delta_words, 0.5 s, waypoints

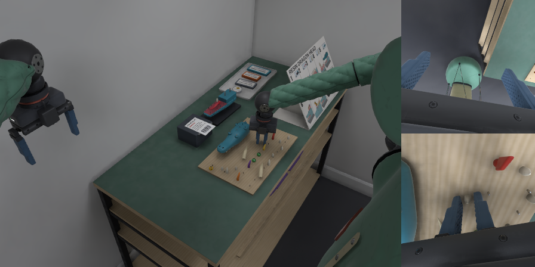R 229 983 1094, 0 100 0, 97 0 -24, 19. L -360 509 578, 0 100 0, 58 0 81, 110. Base. Camera 1007, -2 65 76, 100 4 0

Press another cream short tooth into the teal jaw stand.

R up 11 close 19 L right 0 B500500500
